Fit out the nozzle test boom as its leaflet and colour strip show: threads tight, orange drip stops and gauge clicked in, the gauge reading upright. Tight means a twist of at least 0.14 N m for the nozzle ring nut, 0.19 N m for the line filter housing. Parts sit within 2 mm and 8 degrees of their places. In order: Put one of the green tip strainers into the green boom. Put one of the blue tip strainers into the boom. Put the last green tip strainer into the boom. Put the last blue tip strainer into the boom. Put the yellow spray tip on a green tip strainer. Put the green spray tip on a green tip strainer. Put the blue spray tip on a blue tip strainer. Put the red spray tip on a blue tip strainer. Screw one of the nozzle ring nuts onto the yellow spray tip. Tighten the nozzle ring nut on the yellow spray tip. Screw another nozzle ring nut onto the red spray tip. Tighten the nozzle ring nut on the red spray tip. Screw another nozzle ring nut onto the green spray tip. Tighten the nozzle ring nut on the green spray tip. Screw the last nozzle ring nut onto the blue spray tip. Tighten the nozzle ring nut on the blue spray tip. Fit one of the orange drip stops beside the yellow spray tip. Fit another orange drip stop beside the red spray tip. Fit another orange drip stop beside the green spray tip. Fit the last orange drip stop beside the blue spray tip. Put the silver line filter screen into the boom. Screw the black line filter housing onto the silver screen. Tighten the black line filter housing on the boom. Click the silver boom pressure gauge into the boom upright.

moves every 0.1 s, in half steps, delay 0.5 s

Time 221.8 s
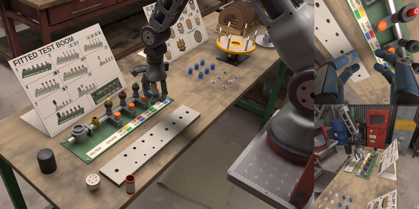C537 R500668475500600501444499583037t518474646i518527646m482526646r482475646e540525446

R476502396498428501500
R477502398497428499500
R475502399500428500500
R474502397498428501500
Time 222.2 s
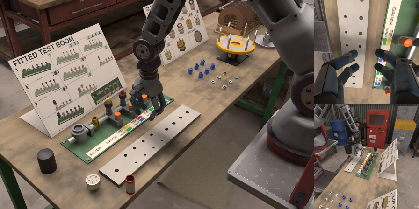C537 R495669453500600501409500542037t518474646i518527646m482526646r482474647e535523433

R476502396498430501500
R477504398498430501500
R478506402500432500500
R479510412499440498500
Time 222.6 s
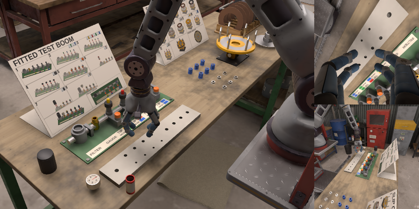C537 R489670430500600501401500489037t518474646i518527646m482526646r482474647e531523420

R485518433497454499500
R488522455498468501500
R495514478
R500506492500496500500
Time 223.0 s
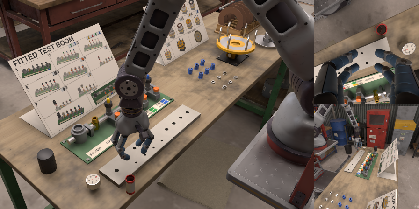C537 R484670408500600501419500441037t518474646i518527646m482526646r482474647e528524406

hold
hold
R496508501
R494518500
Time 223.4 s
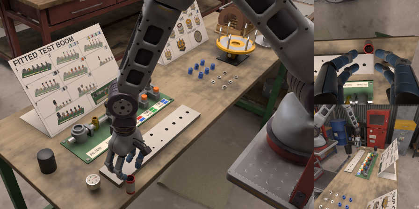C537 R482674397500600501437501422037t518474646i518527646m482526646r482474647e524527399

R496526499
R497526499t500501500i500499500m500499500r500502500
R500520500t500505500i500496500m500495500r500505500
R500512500
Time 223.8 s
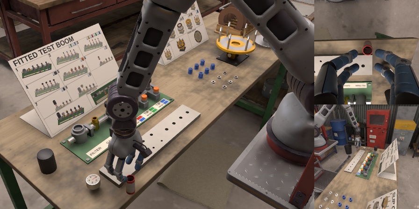C537 R481675397500600501437501422037t518474646i518527646m482526646r482474647e524528399

R500506500t500505500i500496500m500495500r500505500
R500502500t500503500i500496500m500497500
Rt500504499i500495499m500495499r500505499
Rt500508497i500488496m500488496r500512496
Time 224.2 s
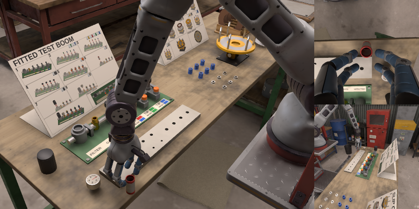C537 R481680397500600501437501422035t518475646i518526646m482525646r482475647e520532399

Rt500513495i500481493m500482493r500518493
hold
R498498501t500511497i500484495m500493498r500507498
R494484506t500508498i500489497m500501501r500499501
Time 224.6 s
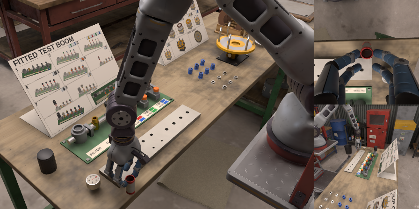C537 R481681397500600501437501422025t518480646i518521646m482519646r482482646e520532399

R484468517t500506498i500492498m500504502r500496502
R467460535t500505498i500494498m500506502r500494502
R450460553t500503499i500495499m500507502r500494502
R437464568i500497499m500506502r500494502
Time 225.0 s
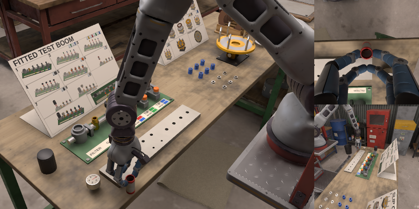C537 R481680397500600501437500422023t518481646i518520646m482506642r482494642e520532399

R431472574t500502500m500505502r500495502
R430476576i500498499
R430476576t500502500
R430476576498500501500t500502499m500502500r500498500
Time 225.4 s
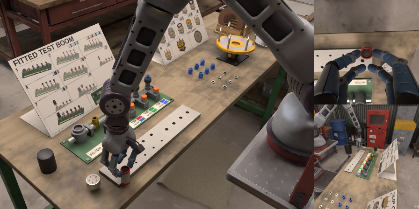C537 R474673405500600501437500422024t518481646i518521646m482512644r482489644e522529403

R430476576t500501499i500498500
R430476576
R429478575t500503499i500496499m500499500r500501500
R432482571t500506498i500491497m500494498r500506498
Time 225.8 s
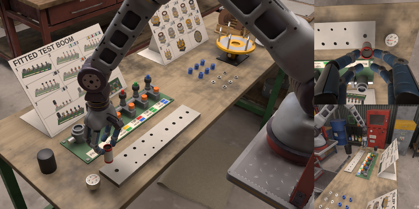C537 R459667421500600501437501422025t518480647i518521646m482516646r482484646e520533413

R439486567t500510497i500486495m500488496r500511496
R452494553i500486495r500511496
R464500539t500508498i500488497m500495499r500505499
R481500521t500506498i500491498m500502501r500498501
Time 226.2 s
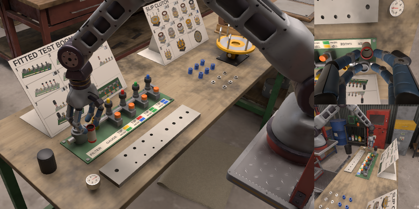C537 R442661439500600500437500422025t518480646i518521646m482517646r482483646e516540422

R494500508t500504499i500494499m500505502r500495502
Rt500503499i500495499m500506502r500494502
Rt500502499i500496499m500506502r500494502
R501502497i500497500m500505502r500495502
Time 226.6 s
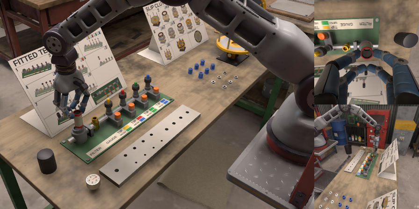C537 R433660449500600500437500423023t518481646i518520646m482507642r482493642e511549427

R501510497t500502499m500504501r500496501
R501518497t500501500i500498499r500497501
R502520499
R502516499m500501500
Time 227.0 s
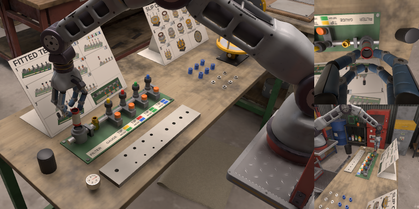C537 R432660450500600500437500423025t518481647i518521647m482513645r482487645e511550428

R500512500
R498512501t500502499
R499514503t500503499i500497499m500499500r500501499
R501512502i500496499
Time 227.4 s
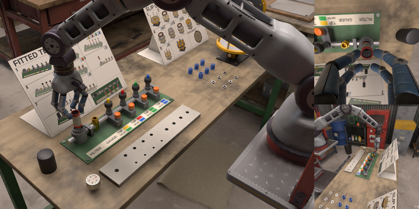C537 R433663450500600500437500423026t518480647i518521647m482517646r482483646e510551428

R500508500t500504499i500493498m500496499r500504499
R500506500t500505499i500492498m500496499r500504499
Ri500493498
Rt500504499i500495499m500499500r500501500
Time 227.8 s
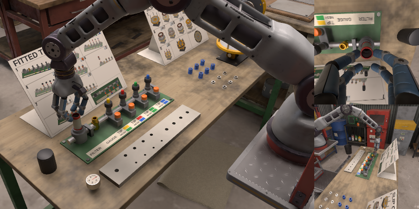C537 R432665450500600500437500423025t518480646i518521646m482517646r482483646e510553428

Rt500503499i500496499m500502500r500498500
Rt500502499i500497499m500503501r500497501
Ri500498500m500502501r500498501
Rt500501500i500499500m500499500r500501500
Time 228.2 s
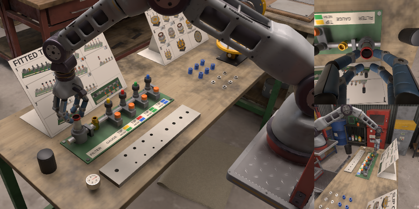C537 R433667450500600500437500423024t518481647i518521646m482513645r482487645e509554428

Rt500500501i500499500
Rt500499500i500500499m500499499r500501499
Rt500499500i500501500
Rt500499500m500502500r500498500
Rt500497500i500503500m500504500r500496500
Rt500496500i500503500
Rt500497500m500506501r500494501
Ri500501500m500505501r500494501
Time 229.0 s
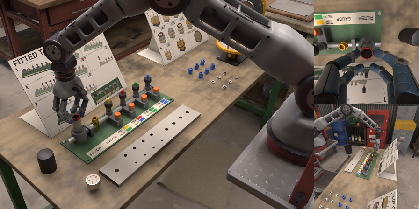C537 R433667450500600500437500423027t518479647i518522646m482514645r482486645e509554428

R500498500m500505501r500494501
R499482498t500498500i500501500m500506501r500494501
R498466492
R486460469
R474466445i500501500
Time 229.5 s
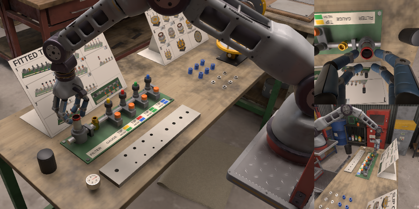C537 R433667450500600500437500423034t518476647i518525647m482520646r482480645e509554428

R469486428t500496499i500504500m500505500r500495500
R465508421t500494499i500506500m500507500r500493500
R464528419
R467536422t500497500
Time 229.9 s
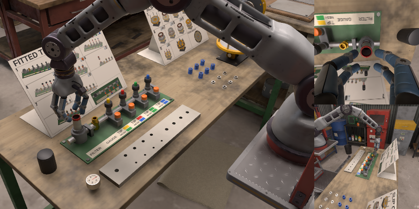C537 R431661447500600500437500423036t518474647i518526647m482526646r482475646e510551426

R470542430
R472538437i500501500
R478532448
R484524463
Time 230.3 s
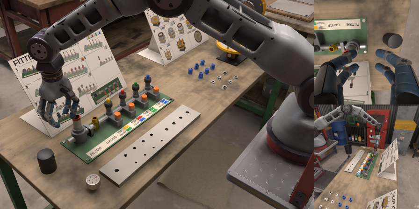C537 R425661433500600500437500423045t518469646i518530647m482530647r482470646e506555418

R492514482
hold
hold
R500508500
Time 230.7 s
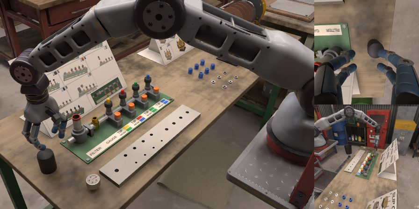C537 R418669417500600500437500423049t518468646i518532647m482533647r482468646e502564410

R500518500
R500534500
R500540500t500501500i500498500m500498500r500501500
R500532500t500504500i500495500m500495500r500505500
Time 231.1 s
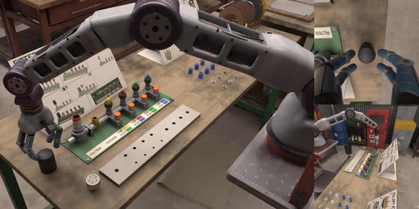C537 R417671415500600500437500423049t518468646i518532647m482533647r482468646e501566409

R500516500
R500506500t500504500i500495500m500495500
Rt500504500i500495500m500495500r500504500
Rt500504500r500504500
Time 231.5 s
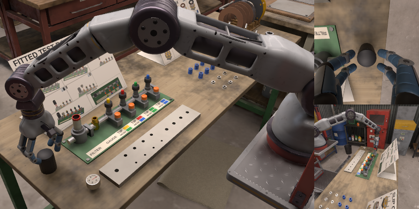C537 R417677415500600500437500423049t518468646i518532647m482532647r482468646e500570409

Rt500501500r500502500
Rt500505498i500490497m500490497r500510497
Rt500511497i500482494m500482494r500518495
R500496500500498500500t500514495i500479492m500478492r500522492
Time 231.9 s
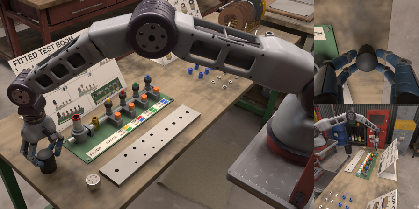C537 R417680415500600500437500423037t518474646i518526647m482526647r482473646e499571409

R501482504500494500500t500514496
R505466511500486500500r500521493
R514450525500466500500
R522440537500448500500t500514495i500479492m500479492r500522492
R527430546500436500500m500478492r500523492
R529430547500432500500
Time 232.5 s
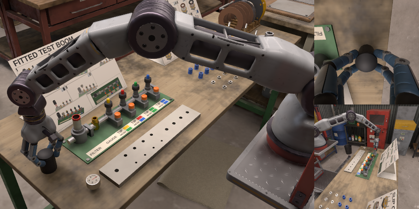C537 R417679415500600500438500422031t519476646i518523646m482523646r482475646e500570409

R530430549500430500500t499514495
R530430549500430500500
R531434553500426500500
R532442555500422500500
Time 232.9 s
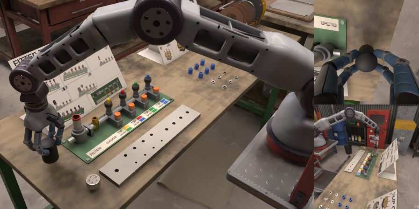C537 R421668421500600500463500407031t519476646i518523646m482523646r482475646e504558413

R532462557499420498500
R534482554499420498500
R528500548500434500500
R521508533502452499500
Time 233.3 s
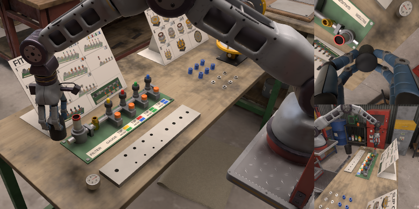C537 R427653432499600500514500401031t519476646i518523646m482523646r482475646e512546418

R510506518502474499500
R504502505
hold
hold
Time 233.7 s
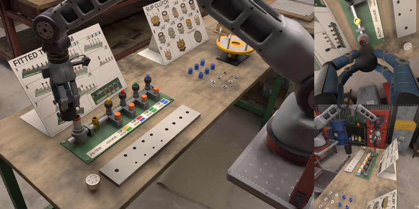C537 R435646445500600499570500429031t519476646i518523646m482523646r482475646e516540424

R500510500
R498522501
R498528501
R500526500
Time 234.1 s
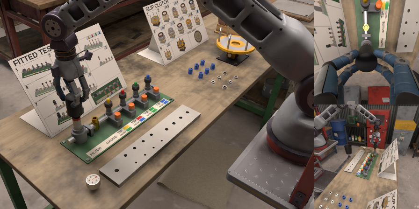C537 R436647447500600500578500437031t519476646i518523646m482523646r482475646e517540425

R502534499
R500542500
R499542498
R499536498
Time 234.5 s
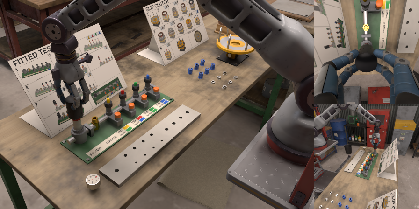C537 R436651447500600500578500437031t519476646i518523646m482523646r482475646e515542425

R500526500
R500516500
R500510500
R500508500
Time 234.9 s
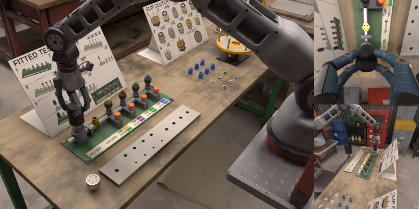C537 R436659447500600500578500437031t519476646i518523646m482523646r482475646e513546426

R500506500
hold
hold
R498502501500548500500
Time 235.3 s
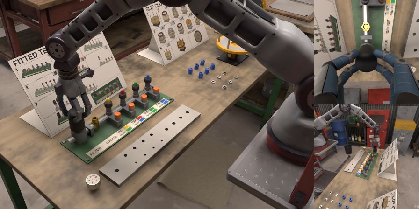C537 R436664447500600500578500437031t519476646i518523646m482523646r482475646e512548426

R498502501500596500500
R498502501500614500500
R498502501500618500500
R498502501500618500500
R498502501500618500500
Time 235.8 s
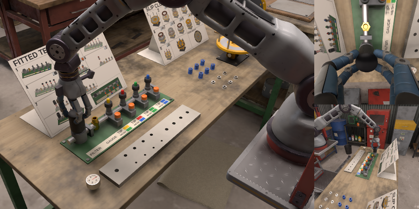C537 R436664447500600500575500434031t519477645i518523646m482524646r482476646e512549426

R498502501500618500500
R498502501500618500500
R498502501500618500500
R498502501500618500500
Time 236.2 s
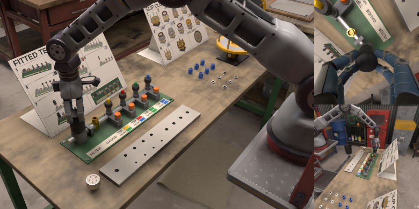C537 R436664447500600500501500400031t519477645i518523646m482524646r482476646e512549426

R498502501500618500500
R498502501500618500500
R498502501500616500500
R498502501500616500500
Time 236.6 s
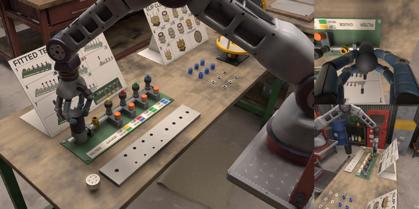C537 R436664447500600500424500434031t519477645i518523646m482524646r482476646e512549426

R498502501500616500500
R500502500500616500500
R500502500500616500500
R500502500502616499500
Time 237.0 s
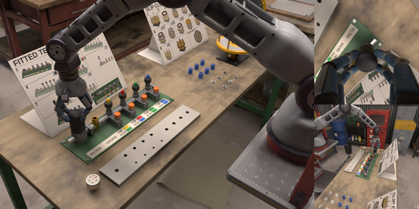C537 R436664447500600500403500526031t519476645i518523646m482523646r482476646e512549426

R500502500501616497500
R500502500500618500500
R500502500500618500500
R500502500500616500500
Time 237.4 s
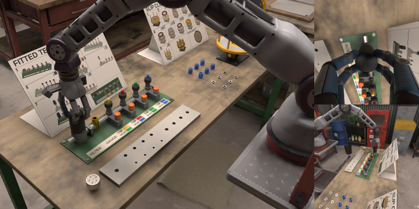C537 R436665447499600500457500590030t519477645i518523646m482524646r482476646e512549427

R500502500500616500500
R500502500500616500500
R500502500499616498500
R500504500499608498500t500511497i501483495m501483495r501518494
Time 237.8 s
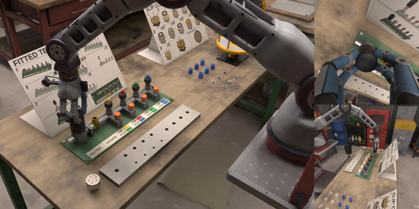C537 R436665447500600500542500591030t519477645i518523646m482524646r482476646e512549427

R498502501502566499500t500504499i500494499m500494499r500506499
R498502501502520499500t500499500i500500501m500501500r500499500
R500504500500498500500i500500499
R500504500498484501500t500499500i500500499r500499500
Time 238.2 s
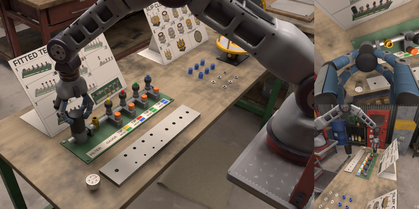C537 R436665447499600500596501528031t519477645i518523646m482524646r482476646e512549427

R500502500500446500500t500499500i500500499m500500499r500499500
R500502500500406500500t500497500i500502500m500502500r500497500
R498500501500386500500t500495500i500504500m500504500r500496500
R498500501500384500500t500495500m500504500
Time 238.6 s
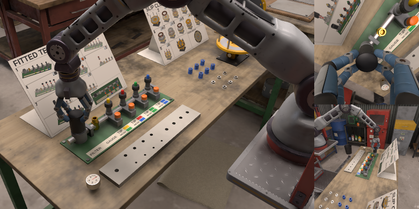C537 R436665447500600501600500499033t519476646i518525646m482526646r482475646e511549426

R499498498498384501500t500499500i500502500m500502500r500499500
R500500500498382501500t500499500i500502500m500502500r500499500
R500500500500382500500t500500501i500502501
R500500500500384500500t500499501
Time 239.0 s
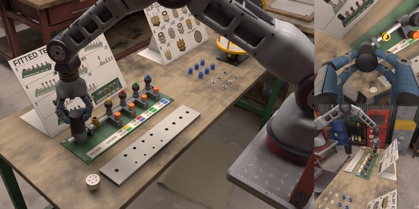C537 R436665447500600500589500546038t519473646i518527646m482527646r482472646e511549427

R500498500498384501500m500501501r500499501
R500498500498384501500
R500498500501382502500
R500500500501382502500
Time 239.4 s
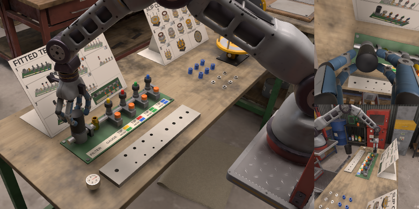C537 R436665447500600500522500598044t519470646i518530646m482530646r482470646e511549427

R500500500500384500500t499499500
R500500500499384498500
R500500500500384500500
R500500500498384501500
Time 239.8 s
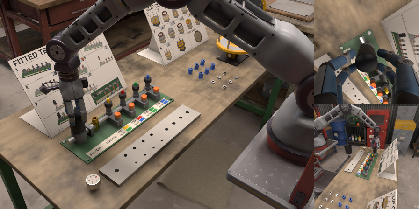C537 R436665447500600500431500572046t519469647i518531647m482531647r482469647e511549426

R500498500498382501500
R500500500500382500500
R500500500500384500500
R500500500500384500500t500502500i500498500m500498500r500502500
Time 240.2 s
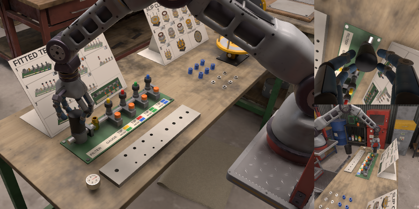C537 R436665447500600500400500494047t518468647i518531647m482531647r482469647e511549426

R500500500500384500500t500505500i500495500m500495500r500506500
R500500500500390500500i500495500m500495500
R500500500500428500500t500505500i500495500m500495500r500505500
R500500500500470500500t500503499i500496499m500496499r500505499
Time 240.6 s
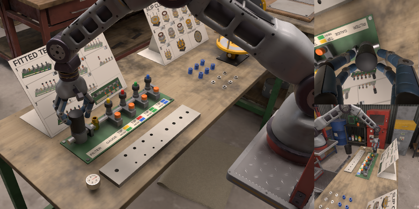C537 R436665447500600500432500427047t518468647i518531647m482531647r482469647e511549426

R500500500500496500500t500510497i500485495m500485495r500515495
R500500500500512500500t500517494i500474491m500475491r500526490
R500498500500552500500t500520492i500471488m500471488r500529487
R500498500500594500500t500519493i500472489r500528488
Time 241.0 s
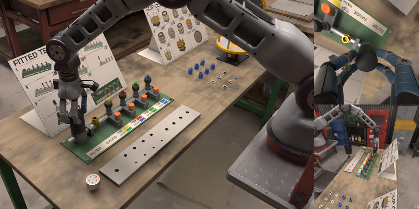C537 R436665447500600500509500400038t518473647i518527647m482527647r482474647e511549426

R500498500500614500500i500473490m500475490r500527489
R500498500500618500500t500518494i500474490r500526490
R500498500500620500500t500517494i500475490m500476491
R500498500500620500500
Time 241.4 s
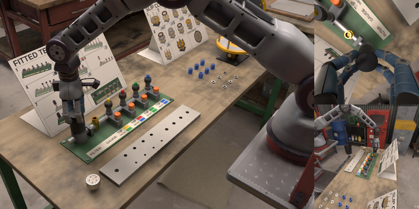C537 R436665447500600500496500400033t518476646i518524646m482523646r482477646e511549426

R500498500502618499500i500476491m500477492r500525491
R500498500502618499500t499516495r500524491
R499498498500618500500
R499498498500618500500i500477492m500478492
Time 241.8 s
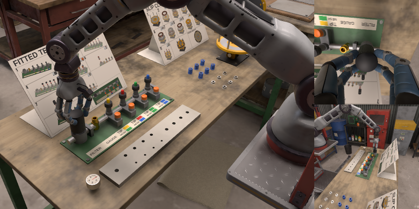C537 R436665447500600500428500430032t519476646i518524646m482523646r482477646e511549427

R500498500500618500500
R500498500500618500500t500515495i500478493m500480493r500522492
R497498499500618500500t500514495i500479493
R497498499500618500500i500480493m500481493r500521492
